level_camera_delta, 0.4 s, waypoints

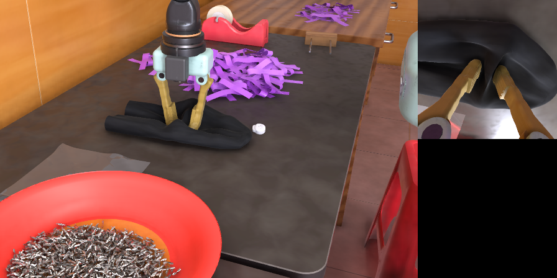R -34 350 729, 0 100 0, 97 0 -23, 20. Camera 1026, 1 47 88, 100 -2 0

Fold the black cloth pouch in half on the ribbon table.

R500506501500500500484
